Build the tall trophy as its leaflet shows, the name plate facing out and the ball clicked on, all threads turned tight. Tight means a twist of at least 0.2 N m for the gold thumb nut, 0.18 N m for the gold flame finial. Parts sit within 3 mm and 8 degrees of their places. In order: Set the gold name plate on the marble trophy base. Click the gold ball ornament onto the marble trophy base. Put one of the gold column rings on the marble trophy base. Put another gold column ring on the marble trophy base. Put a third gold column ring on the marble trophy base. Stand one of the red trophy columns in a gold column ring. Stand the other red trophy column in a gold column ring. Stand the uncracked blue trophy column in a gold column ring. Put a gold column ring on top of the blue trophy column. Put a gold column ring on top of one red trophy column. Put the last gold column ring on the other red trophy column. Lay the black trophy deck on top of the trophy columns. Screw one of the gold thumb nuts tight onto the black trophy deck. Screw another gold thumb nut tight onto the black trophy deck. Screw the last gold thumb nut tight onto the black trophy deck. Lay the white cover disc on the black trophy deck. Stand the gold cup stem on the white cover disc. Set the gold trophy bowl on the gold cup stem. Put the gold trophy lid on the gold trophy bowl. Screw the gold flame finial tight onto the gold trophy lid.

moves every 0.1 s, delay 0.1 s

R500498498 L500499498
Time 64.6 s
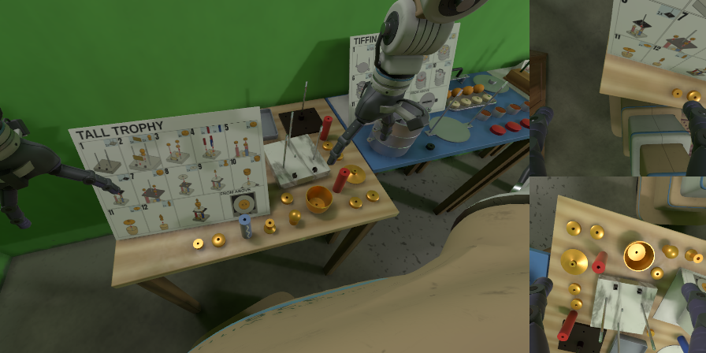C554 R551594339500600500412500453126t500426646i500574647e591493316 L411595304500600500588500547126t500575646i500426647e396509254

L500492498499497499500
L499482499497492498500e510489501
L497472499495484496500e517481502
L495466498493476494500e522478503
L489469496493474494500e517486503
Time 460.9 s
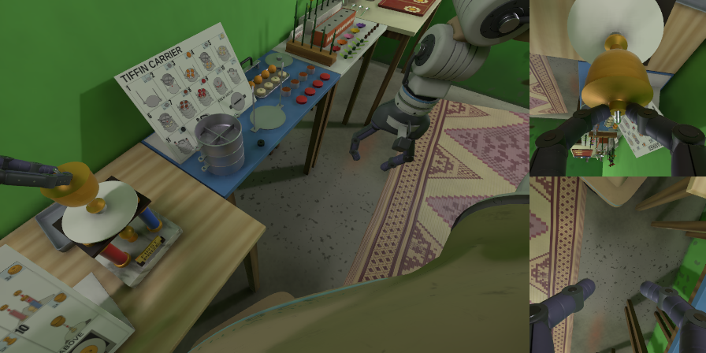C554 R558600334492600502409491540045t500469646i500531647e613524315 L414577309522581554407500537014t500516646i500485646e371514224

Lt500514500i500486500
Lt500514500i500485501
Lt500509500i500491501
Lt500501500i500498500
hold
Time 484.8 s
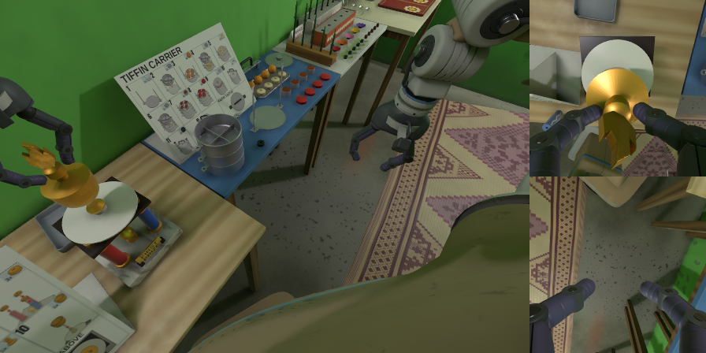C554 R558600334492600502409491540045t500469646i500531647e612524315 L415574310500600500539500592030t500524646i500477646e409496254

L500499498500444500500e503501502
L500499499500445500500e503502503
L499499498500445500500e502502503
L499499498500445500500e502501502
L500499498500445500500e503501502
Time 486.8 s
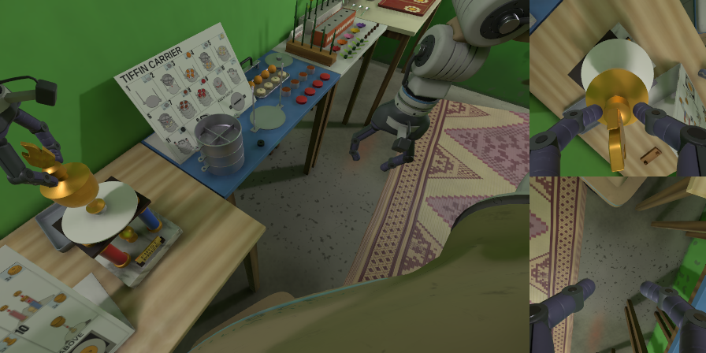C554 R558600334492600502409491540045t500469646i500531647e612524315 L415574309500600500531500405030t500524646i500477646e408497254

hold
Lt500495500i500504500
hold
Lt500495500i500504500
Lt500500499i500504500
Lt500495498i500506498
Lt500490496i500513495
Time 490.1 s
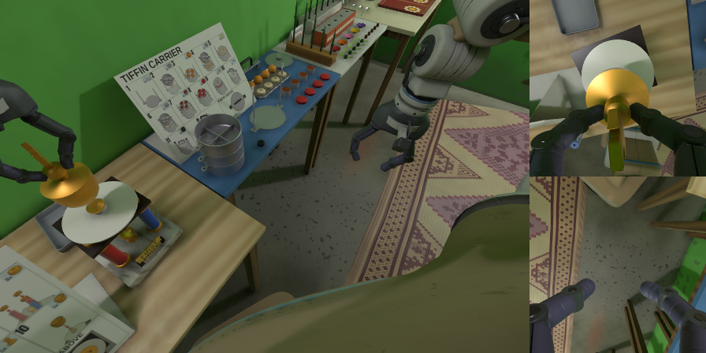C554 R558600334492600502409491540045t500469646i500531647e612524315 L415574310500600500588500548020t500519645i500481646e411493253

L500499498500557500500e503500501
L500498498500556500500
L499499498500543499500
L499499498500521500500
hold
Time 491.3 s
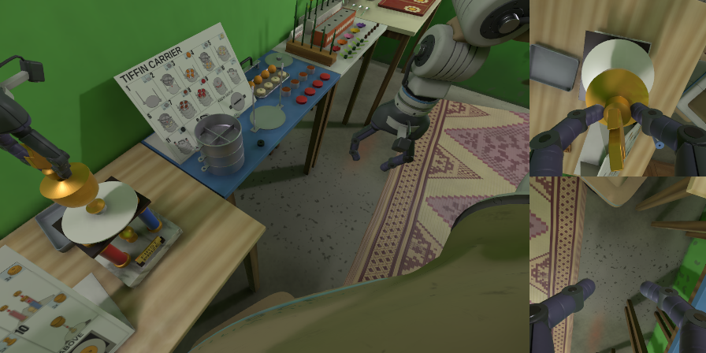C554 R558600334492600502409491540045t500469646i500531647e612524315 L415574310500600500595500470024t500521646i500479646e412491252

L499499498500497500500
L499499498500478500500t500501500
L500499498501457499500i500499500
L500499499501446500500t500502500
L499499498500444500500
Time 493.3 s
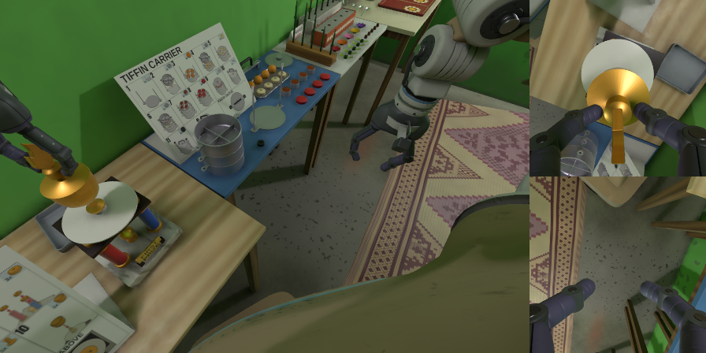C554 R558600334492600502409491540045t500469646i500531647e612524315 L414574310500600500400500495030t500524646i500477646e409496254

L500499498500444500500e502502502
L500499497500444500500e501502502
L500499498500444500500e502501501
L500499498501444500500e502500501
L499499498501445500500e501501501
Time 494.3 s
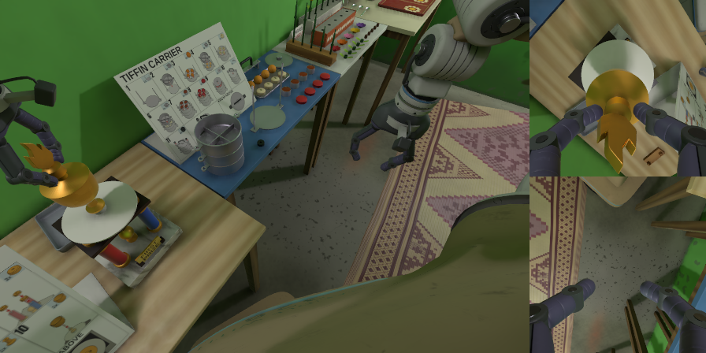C554 R558600334492600502409491540045t500469646i500531647e612524315 L414574310500600500531500405030t500524646i500477646e408497254

hold
Lt500496500i500504500
hold
Lt500496500
Lt500501500i500500501
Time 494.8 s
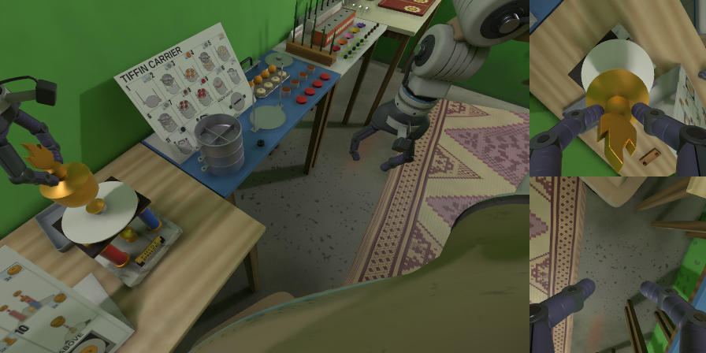C554 R558600334492600502409491540045t500469646i500531647e612524315 L414574310500600500531500405025t500521646i500480647e408496254

Lt500496499i500507498
Lt500491497i500514495
L500499498500503500500t500487495i500519492
L500499498500522500500
L500498498501544500500t500487496i500518493
L500498498501555500500t500488496
L500498498500555500500
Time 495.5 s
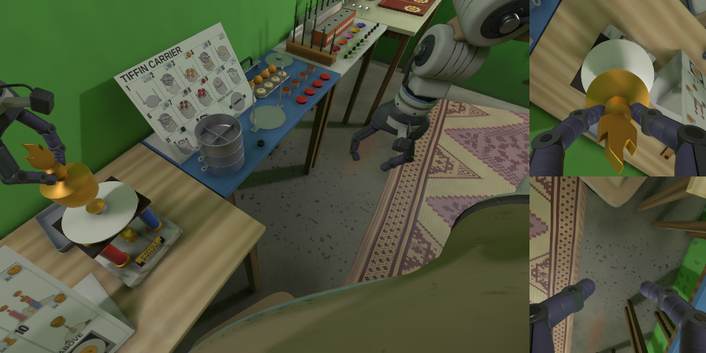C554 R558600334492600502409491540045t500469646i500531647e612524315 L415574310500600500499500400020t500519645i500482646e409495253

L500498498500556500500
L500498498500556500500e502500501
L500498498500556500500
L500499498500556500500e501503502
L500498498500557500500
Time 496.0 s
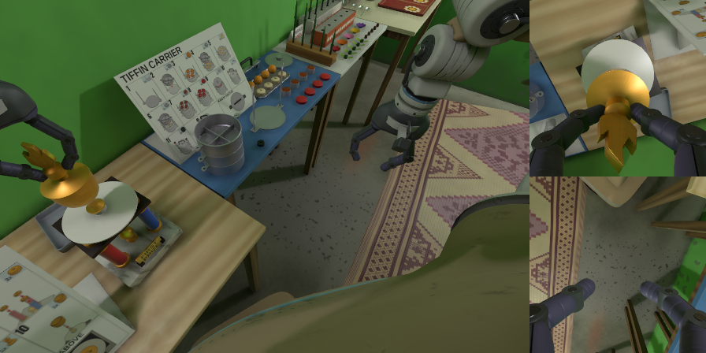C554 R558600334492600502409491540045t500469646i500531647e613524315 L415575310500600500409500457020t500519645i500482646e411493252

L500498498500556500500e501502502
L500498498500555500500e500503503
L500499498500556500500
L500499498500556500500e502501501
L500498498501556500500e500503502
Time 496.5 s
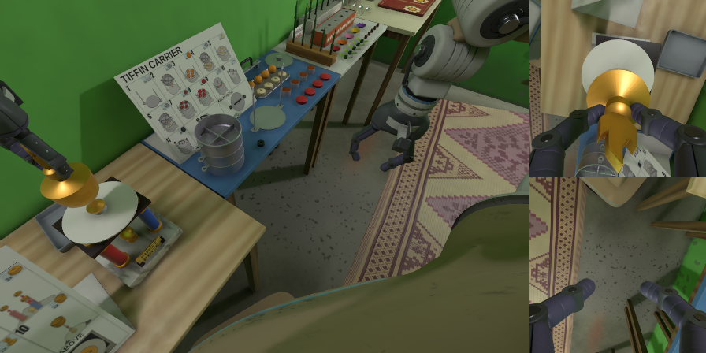C554 R558600334492600502409491540045t500469646i500531647e613524315 L415575310500600500417500556020t500519646i500482646e411493253

L500498498500556500500e500503502
L500498498500556500500
L500499498500556500500e502501502
L500498498501555500500e501502502
L500498498500556500500e501503502
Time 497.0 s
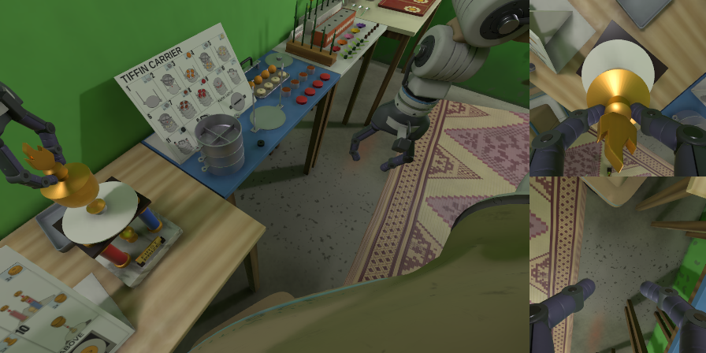C554 R558600334492600502409491540045t500469646i500531647e613524315 L415575310500600500504500600020t500519646i500482646e410493252

L500499498500556500500e502502502
L500499498500555500500e502501502
L500498498500556500500e502500501
L500498498500557500500e502501502
L500499498500556500500e501503502
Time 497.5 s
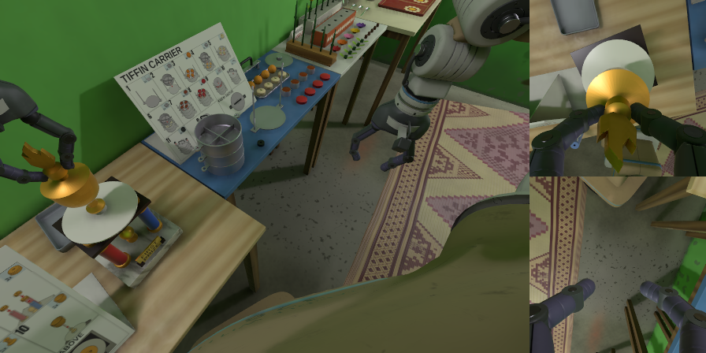C554 R558600334492600502409491540045t500469646i500531647e613524315 L415575310500600500588500547020t500519646i500482646e411493252

L500499498500555500500
L500498498500552500500
L500498498500533500500
hold
hold
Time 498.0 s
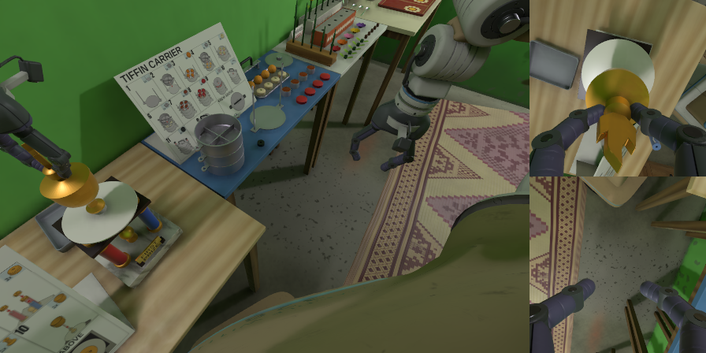C554 R558600334492600502409491540045t500469646i500531647e613524315 L415575310500600500595500469020t500519645i500482646e412491252

hold
Lt500494498i500509497
Lt500499500i500501500
Lt500502500i500498500
Lt500503500i500497500
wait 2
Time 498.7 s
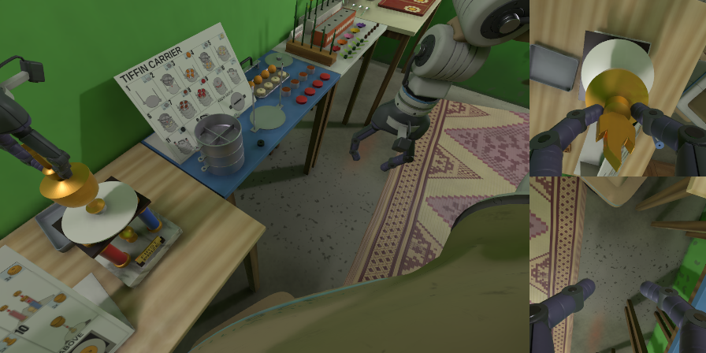C554 R558600334492600502409491540045t500469646i500531647e612524315 L415574310500600500595500470027t500522646i500478646e412491252

Lt500501500
Lt500501500i500499500
L500499498501488500500t500501500
L500499498501467500500t500501500
L499499498500451499500
L499499498500445499500
L500498498500443500500
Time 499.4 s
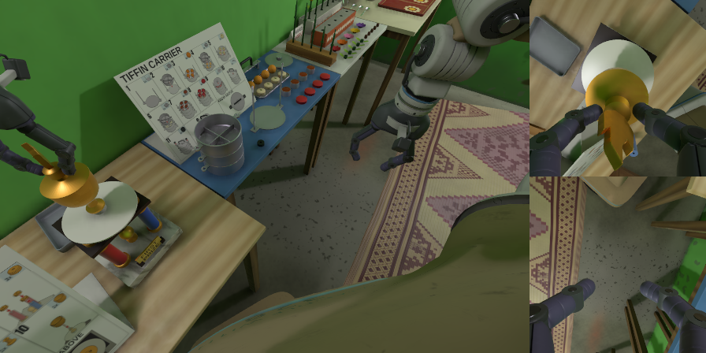C554 R558600334492600502409491540045t500469646i500531647e612524315 L414574310500600500598500520029t500523646i500477647e409494253

L500499498500444500500
L500499498500445500500e501507506
L500499498499445500500e504503504
L500499498500444500500e504501503
L500499498500444500500e502501502
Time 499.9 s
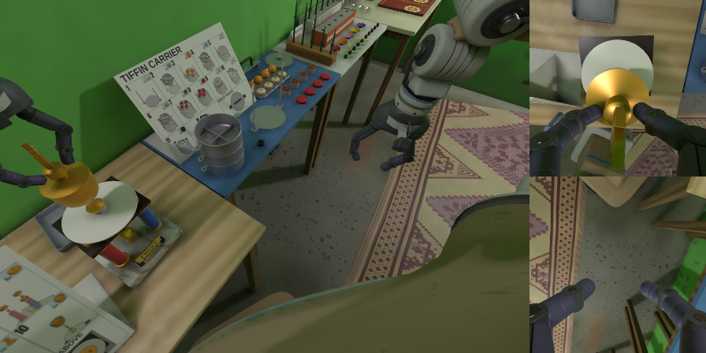C554 R558600334492600502409491540045t500469646i500531647e612524315 L415574310500600500533500594029t500523646i500477647e408496254

L500499498500443500500e502502502
L500499498500444500500e502502503
L500499498500444500500e502502502
L499499498500445500500e503500501
L499499497500445500500e503500501
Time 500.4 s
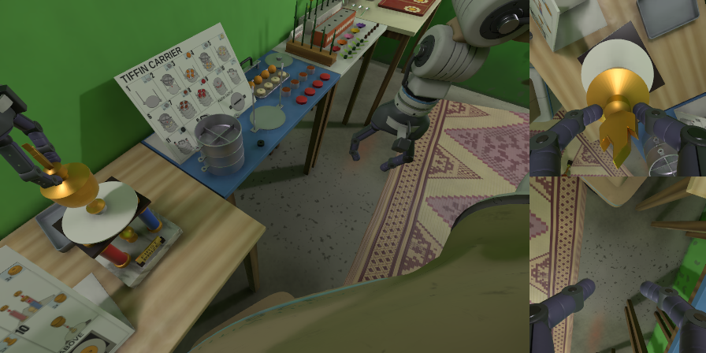C554 R558600334492600502409491540045t500469646i500531647e612524315 L415574310500600500436500577029t500523646i500477647e408496254

L500499497500444499500e502501502
L500499498500444499500e502502502
L500499498500444500500e502502502
L500499498500443500500e502502502
L500499498500444500500e502502502
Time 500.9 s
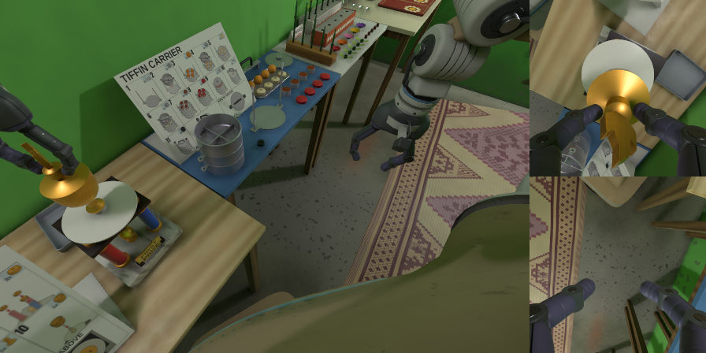C554 R558600334492600502409491540045t500469646i500531647e612524315 L415574309500600500401500485029t500523646i500477647e408496254

L499499498500444500500e502502502
L500499498500444500500e502501502
L500499498500443500500e502501502
L500499498500444500500e501502502
L499500498501444500500e500502502
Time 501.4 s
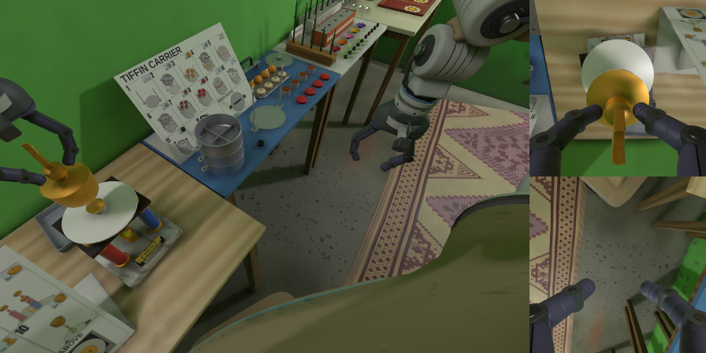C554 R558600334492600502409491540045t500469646i500531647e612524315 L415574310500600500462500407029t500523646i500477647e409496254

L499500498501445500500e501501501
L499500498500457499500
L500499498500478499500
hold
hold
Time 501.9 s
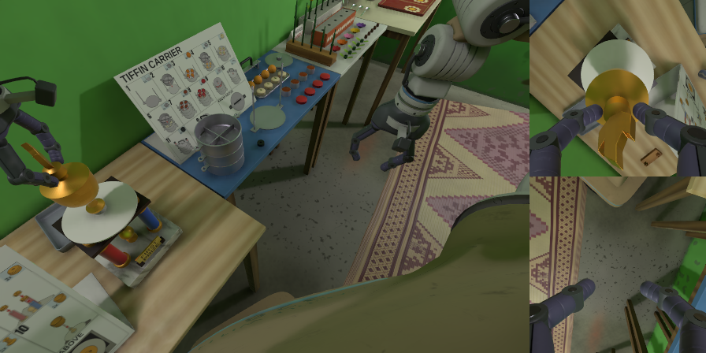C554 R558600334492600502409491540045t500469646i500531647e612524315 L415575310500600500531500405029t500523646i500477647e408497254

Lt500496500i500505500
hold
Lt500496500
Lt500499500i500503499
Lt500494498i500510496
Lt500489496i500517493
L500499498500504500500t500488495i500519492
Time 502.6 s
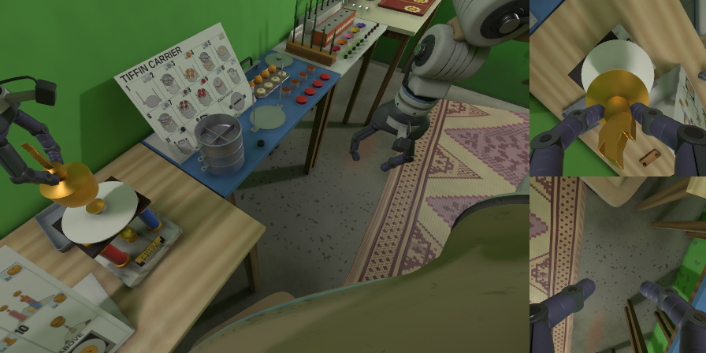C554 R558600334492600502409491540045t500469646i500531647e612524315 L415575310500600500531500405022t500520646i500481646e408497254

L500499498500523500500t500487495i500519493
L500499498501544500500e506492498
L500498498501554500500
L499498498500555500500
L499499498500555500500e505498501
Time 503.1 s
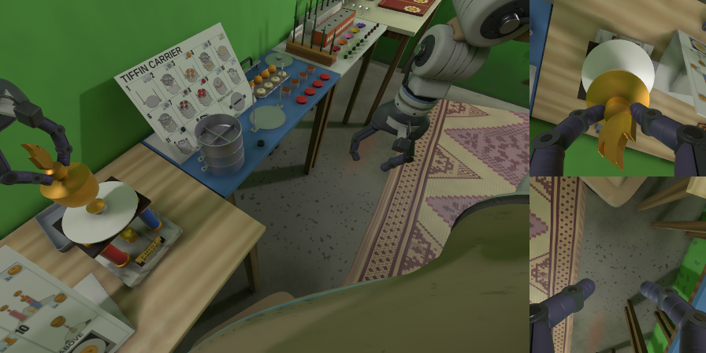C554 R558600334492600502409491540045t500469646i500531647e612524315 L415575310500600500459500409021t500519645i500482646e410493253

L500499498500556500500e502501501
L500499498500556500500
L500499498500556500500e502502502
L500498498501556500500
L499499498501556500500e500502502
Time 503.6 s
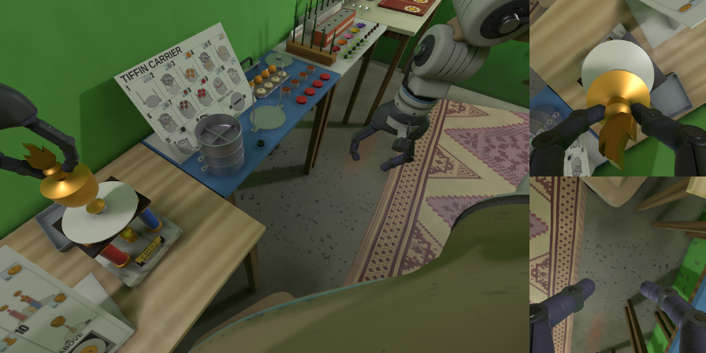C554 R558600334492600502409491540045t500469646i500531647e612524315 L415575310500600500401500487021t500519645i500482646e410493252

L500499498500556501500e501503503
L500499498500556501500
L500499498500556500500e503501502
L500498498500556500500e501504503
L500499498500557500500
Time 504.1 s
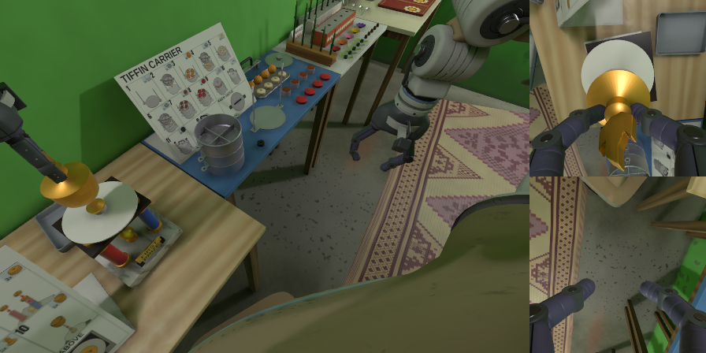C554 R558600334492600502409491540045t500469646i500531647e612524315 L415575309500600500438500578021t500519645i500482646e410493253

L500499498500556500500e502501502
L500498498500556500500
L500499498500555500500e501502502
L500499498501556500500e500503503
L500499498500557500500e500503502
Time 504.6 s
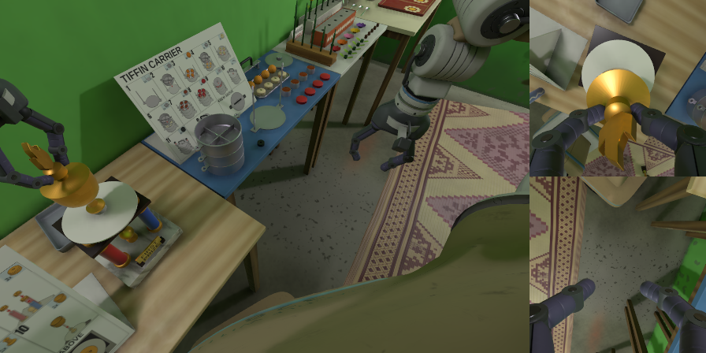C554 R558600334492600502409491540045t500469646i500531647e613524315 L414575309500600500534500594021t500519645i500482646e410493252

L500498498500557500500e502501502
L500499498500556500500e501502502
L500499498500555500500e501502502
L500499498500556500500e501502502
L500499498500556500500
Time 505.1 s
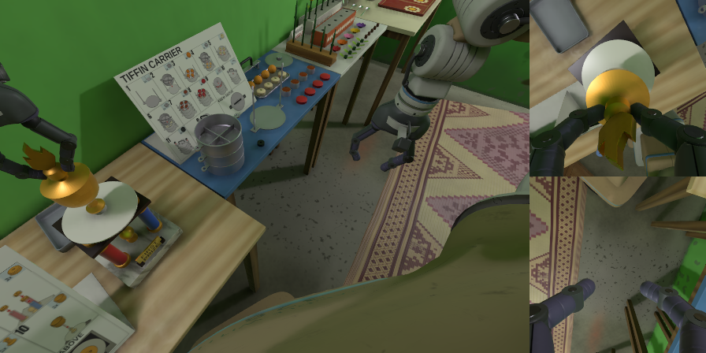C554 R558600334491600502409491540045t500469646i500531647e613524315 L415575310500600500598500518021t500519645i500482646e410493253

L500499498500552500500
L500498498500534500500
hold
hold
hold
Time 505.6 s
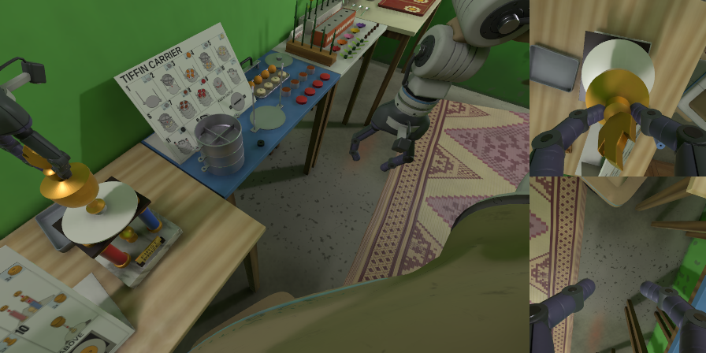C554 R558600334492600502409491540045t500469646i500531647e612524315 L415575310500600500595500469021t500519645i500481646e412491252

Lt500494498i500509497
Lt500499500i500501500
Lt500502500i500498500
Lt500503500i500497500
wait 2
L499499498500488500500i500499500
L499499498500467500500t500501500
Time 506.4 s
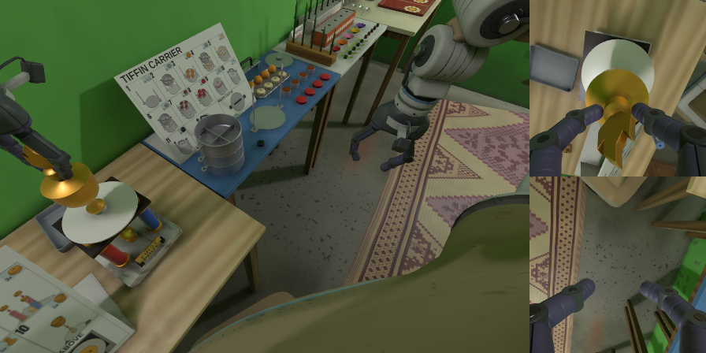C554 R558600334492600502409491540045t500469646i500531647e612524315 L415575310500600500596500471028t500522646i500478647e412491252

L500499498501451500500i500499500
L500499498501446500500
L500499498500446500500t500501500
L500499498500446499500
L500499498500445500500
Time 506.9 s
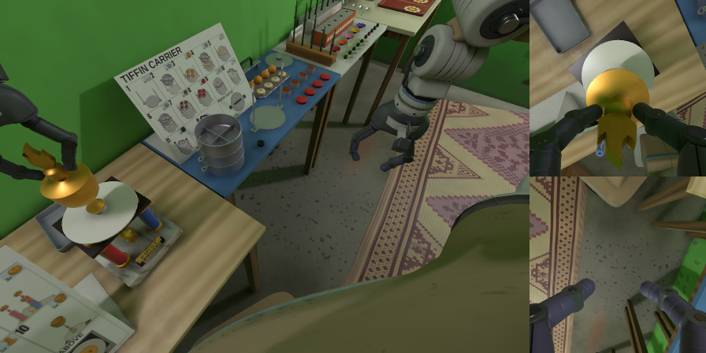C554 R558600334492600502409491540045t500469646i500531647e612524315 L415575310500600500583500556030t500523646i500477647e408496254

L500499498500445500500e502504503
L500499498500446500500e504500502
L500499498500445500500e504500502
L500499498500444500500e503501502
L500499498500445500500e502502501
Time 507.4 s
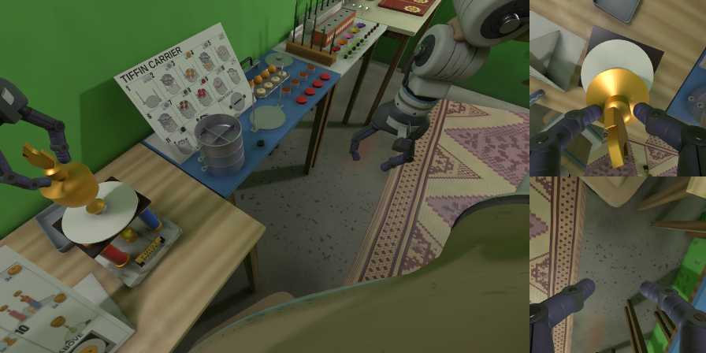C554 R558600334491600502409491540045t500469646i500531647e612524315 L415575310500600500496500600030t500524646i500477647e408496254

L500499498500446500500e502502502
L499500498500446500500e502502502
L499500498500458500500
L500500497500478500500
hold
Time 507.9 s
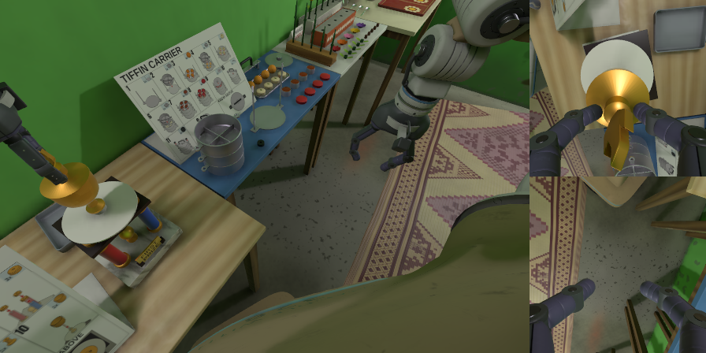C554 R558600334492600502409491540045t500469646i500531647e612524315 L414575310499600500423500564030t500524646i500477647e408497254

L500499498
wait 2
Lt500496500i500505500
hold
Lt500496500i500505500
Lt500501500i500501500
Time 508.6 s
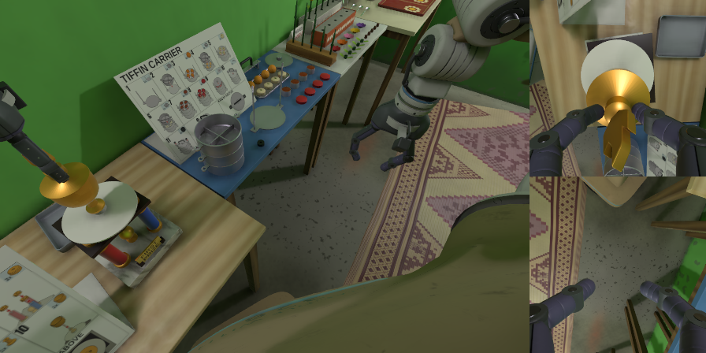C554 R558600334492600502409491540045t500469646i500531647e612524315 L415575310499600500420500560025t500521646i500480647e408497254

Lt500496498i500508497
Lt500490496i500515494
Lt500487495i500519492
Lt500488496
L499498498500510499500
L500498498500528499500
L500498498501541500500
L500498498501545500500e507490497
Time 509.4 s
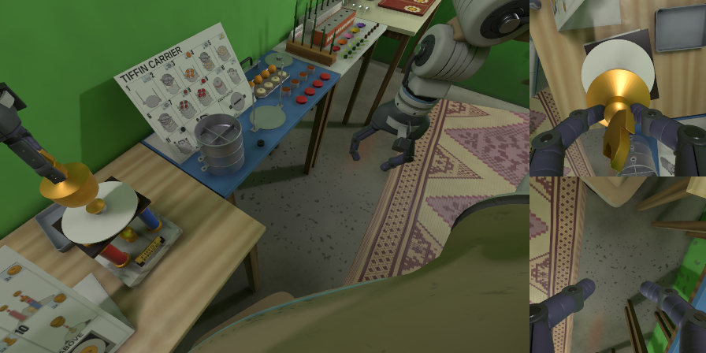C554 R558600334492600502409491540045t500469646i500531647e612524315 L415575310500600500439500579020t500519645i500482646e409495254

L500498498500546500500
L500498498500546500500e505497500
L500499498501537500500
L500499498501518500500
L500498498
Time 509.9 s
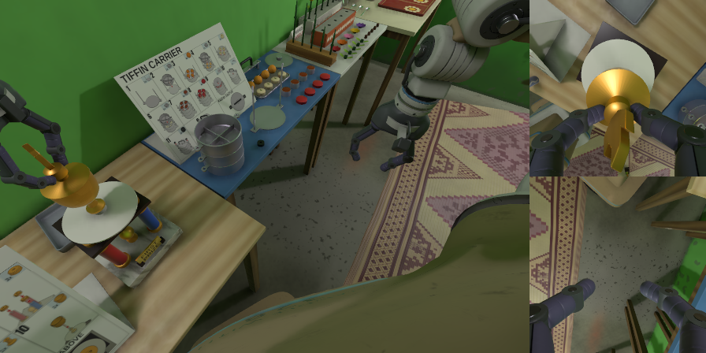C554 R558600334492600502409491540045t500469646i500531647e612524315 L415575309500600500508500600020t500519645i500482646e410493252

hold
L500498498500500500500
hold
Lt500482493i500527488
Lt500476489i500535481
hold
Lt500476488i500536480
L500498498500508500500
L500498498500522500500e502503503
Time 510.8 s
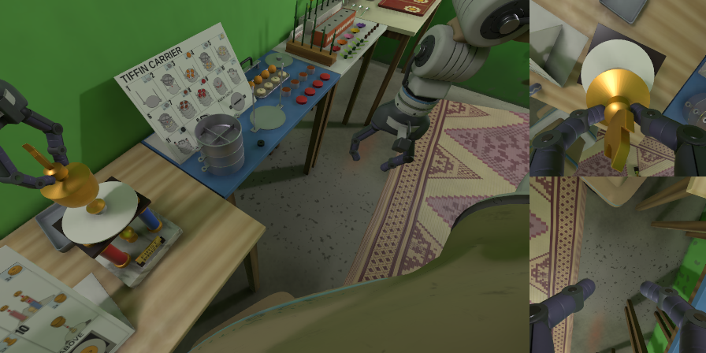C554 R558600334492600502409491540045t500469646i500531647e613524315 L415575309500600500509500600019t500518645i500483646e410493252

L500498498500532500500
L500498498500535500500e501502502
L500498498500535500500
L500498498500535500500e501502502
L500498498500536500500
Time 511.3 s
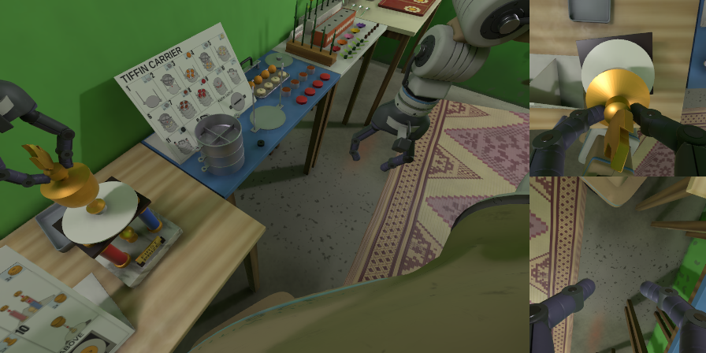C554 R558600334492600502409491540045t500469646i500531647e613524315 L415575309500600500567500574019t500518645i500483646e411493253

L500498498500536500500e501502501
L500498498501535500500
L500498498501536500500e501501501
L500498498500528500500
L500498498500514499500
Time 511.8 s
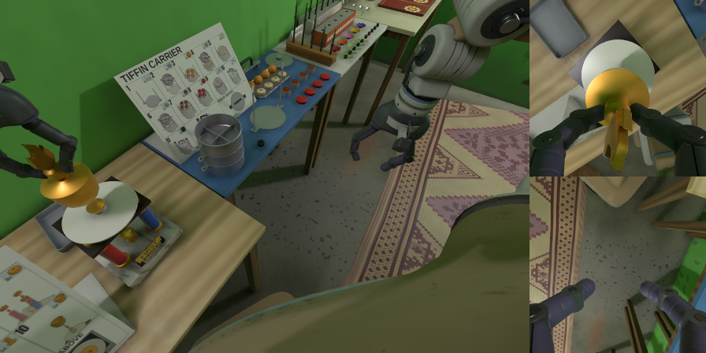C554 R558600334492600502409491540045t500469646i500531647e613524315 L415575309500600500597500526019t500518645i500482646e411492252

hold
hold
L500498498500509500500
L500498498500516500500e502503504
L500498498500519500500
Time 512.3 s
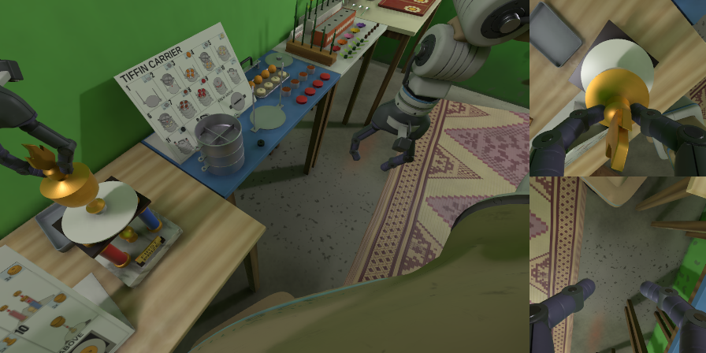C554 R558600334492600502409491540045t500469646i500531647e613524315 L415575309500600500600500509019t500518645i500482646e411493252

L500498498501519500500
L500499498501513500500
hold
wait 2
L500498498t500487495i500520492
Lt500499500i500501500
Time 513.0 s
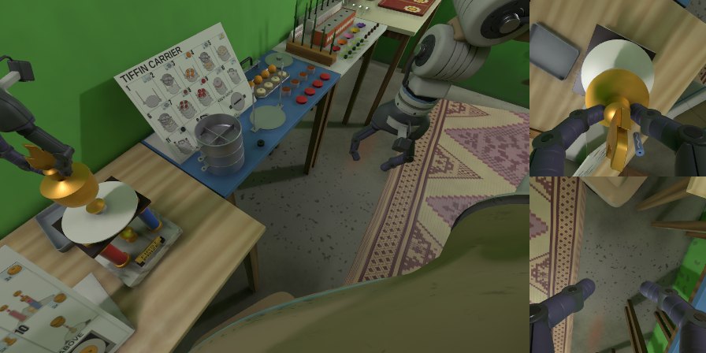C554 R558600334492600502409491540045t500469646i500531647e612524315 L415575309500600500600500493019t500518645i500482646e410492252

Lt500502500i500498500
Lt500504500i500496500
Lt500511500i500490500
Lt500515501i500486500
Lt500510501i500489500
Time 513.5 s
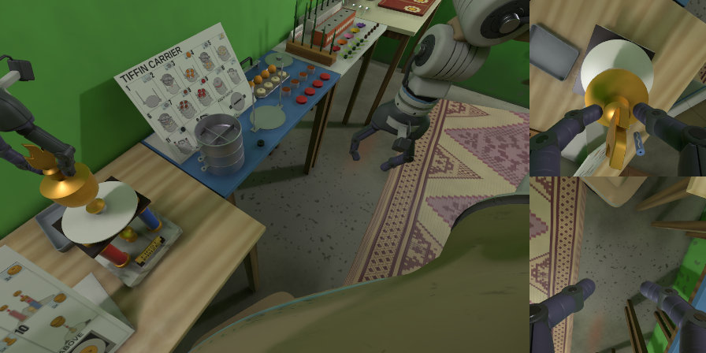C554 R558600334492600502409491540045t500469646i500531647e612524315 L415575310500600500600500492040t500529646i500472647e410492252

Li500494500
Li500499500
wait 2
L500498498
L500494498
L500487498
L501478496499496500500
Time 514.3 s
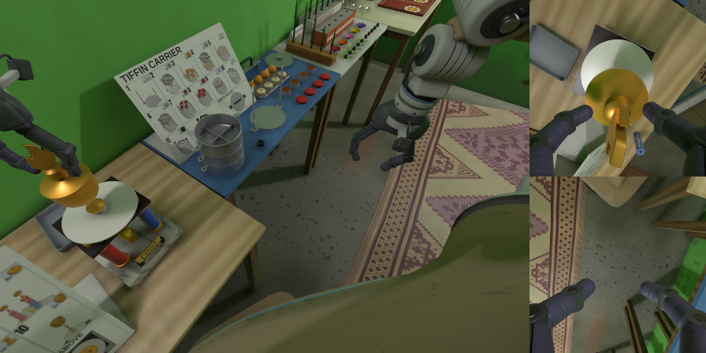C554 R558600334492600502409491540045t500469646i500531647e612524315 L415573309500600501600500492050t500533646i500467647e411491251

L504468491498489500500
L507465485497480500500
L510467479495473500500
L512472475494469499500
L513473473494467498500e509486487
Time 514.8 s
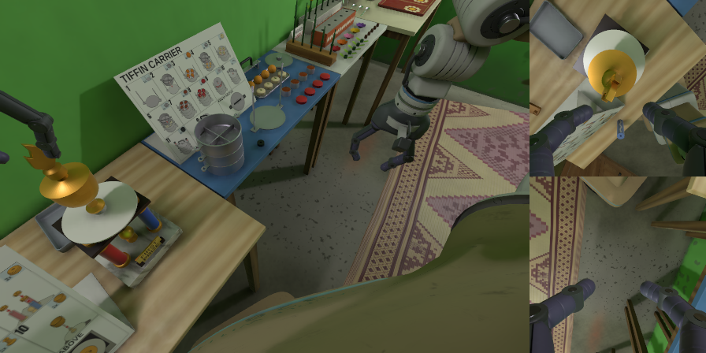C554 R558600334492600502409491540045t500469646i500531647e612524315 L418557303501600496597500524050t500533646i500467647e417484247

L513474472495468497500e505484484
L513474471495468497500e503485482
L512475473495469496500e501486481
L511479477496473496500e499489483
L508483481497478497500e498492485
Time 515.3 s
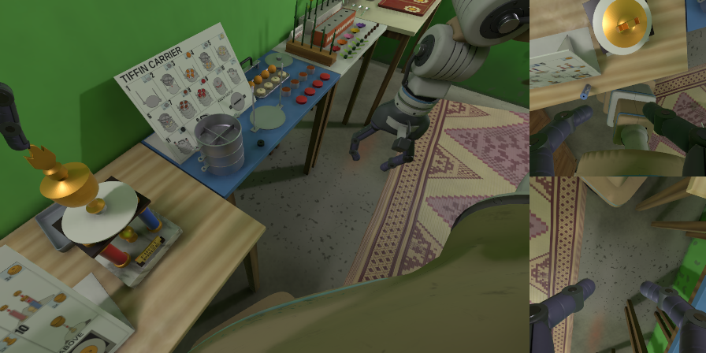C554 R558600334492600502409491540045t500469646i500531647e612524315 L425544290510599491568499573050t500533646i500467647e416476236

L505488486498485498500e499495490
L503492491499492499500e500497496
L502497495499497499500e501499500
Le501500502
hold
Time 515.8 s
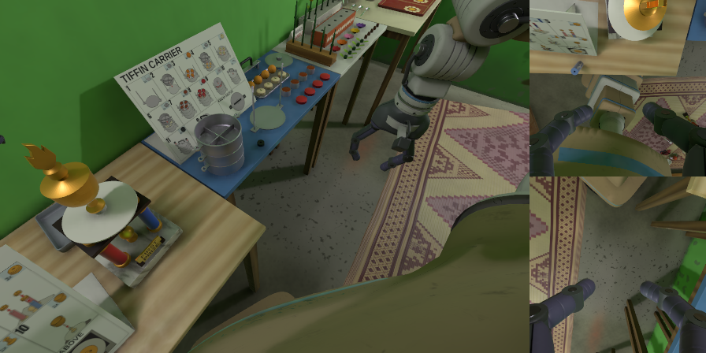C554 R558600334492600502409491540045t500469646i500531647e612524315 L428540285515599491553500585050t500533646i500467647e415474232

hold
hold
hold
hold
hold
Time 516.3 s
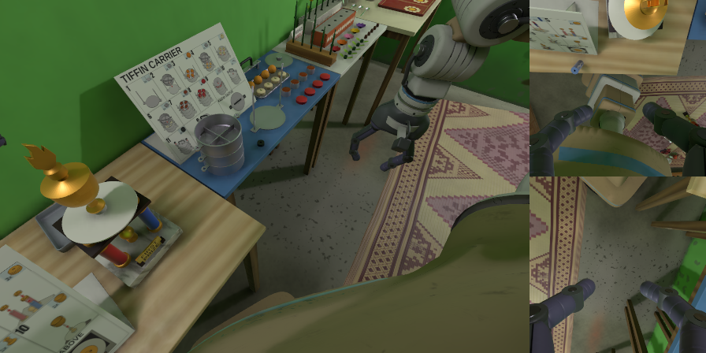C554 R558600334492600502409491540045t500469646i500531647e612524315 L428540285515598491553500585050t500533646i500467647e415474232

hold
hold
hold
hold
hold
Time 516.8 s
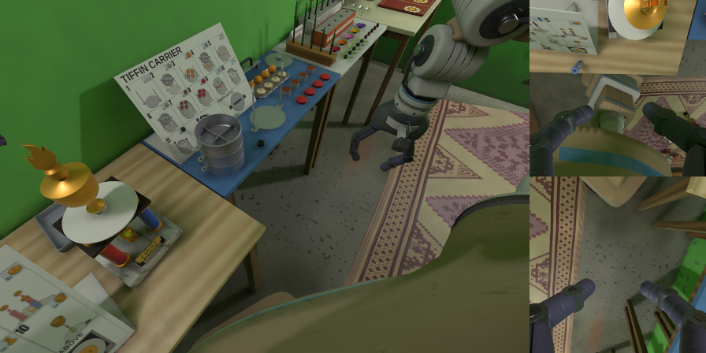C554 R558600334492600502409491540045t500469646i500531647e612524315 L428540285515598491553500585050t500533646i500467647e415474232

done
